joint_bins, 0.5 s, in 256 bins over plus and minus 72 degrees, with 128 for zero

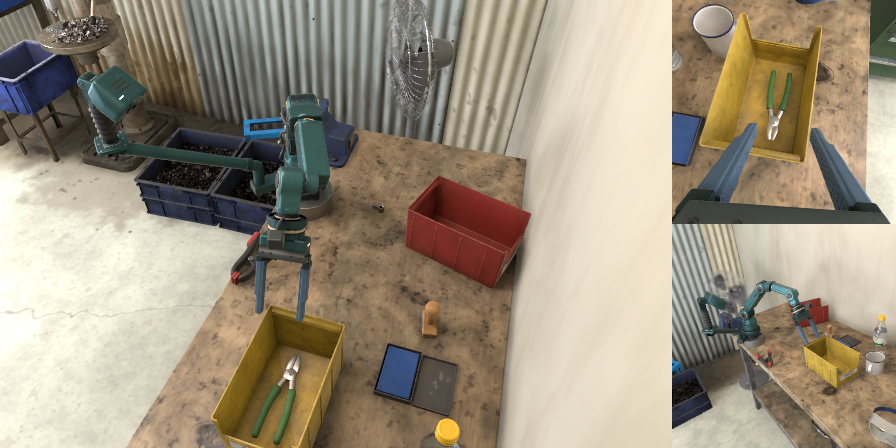R joints 19 36 68 -14 48 -152, 409 -223 162, 40 -32 -86, -64 -77 -1, 65. Camera 937 -370 899, -64 32 -70, 45 89 -1

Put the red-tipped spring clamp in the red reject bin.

141 88 188 138 117 123 206
